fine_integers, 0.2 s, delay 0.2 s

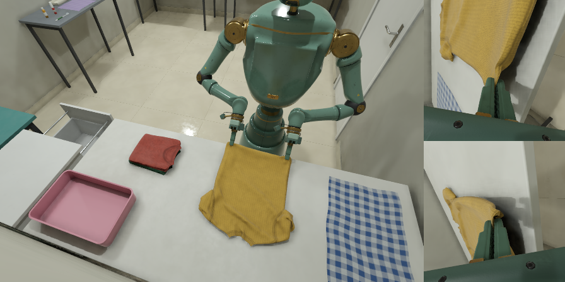R 412 -149 51, 77 2 -64, -64 1 -77, 3. L 413 139 45, 77 1 -64, -64 0 -77, 3. Base. Camera 1112 9 964, -58 -23 -78, -32 95 -3
41235,-14894,5079,-16927,16932,-7656,295,41256,13902,4518,-16992,17008,-7850,323,0,0,0

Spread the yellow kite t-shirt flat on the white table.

39020,-14941,3753,-16934,16951,-7641,99,39074,13929,3285,-17007,17007,-7834,255,-5,-2,0
